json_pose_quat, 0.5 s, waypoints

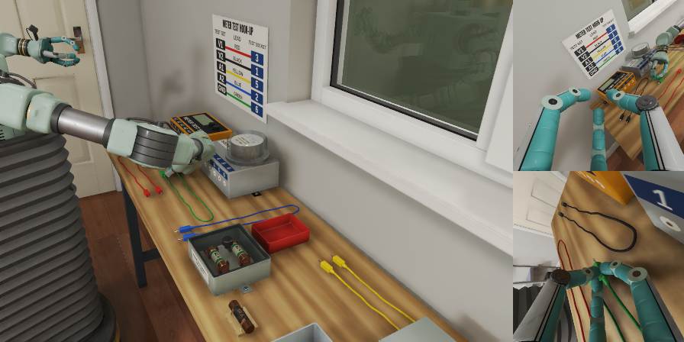R 498 -213 787, 16 79 -58, -12 -57 -81, 4, tips 0 -6 143, 12 4 145, -11 4 145. L 442 233 1106, 67 -73 -15, -74 -67 0, 28, tips 0 22 147, 19 -11 146, -19 -11 146. Base. Camera -245 -1243 1397, 67 59 -45, 66 -75 0
{"right": {"position": [0.498, -0.213, 0.787], "rotation": [0.453, -0.886, 0.089, -0.046], "gripper": 0.004, "thumb": [0.000, -0.006, 0.143], "index": [0.012, 0.004, 0.145], "middle": [-0.011, 0.004, 0.145]}, "left": {"position": [0.442, 0.233, 1.106], "rotation": [0.264, 0.692, -0.306, 0.598], "gripper": 0.028, "thumb": [0.000, 0.022, 0.147], "index": [0.019, -0.011, 0.146], "middle": [-0.019, -0.011, 0.146]}, "base": [0.000, 0.000, 0.000]}

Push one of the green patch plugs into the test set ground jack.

{"right": {"position": [0.508, -0.204, 0.793], "rotation": [0.476, -0.827, 0.259, -0.152], "gripper": 0.000, "thumb": [0.000, 0.002, 0.138], "index": [-0.009, -0.004, 0.132], "middle": [0.010, -0.004, 0.132]}, "left": {"rotation": [0.264, 0.692, -0.306, 0.599], "index": [0.020, -0.011, 0.147], "middle": [-0.019, -0.011, 0.147]}}
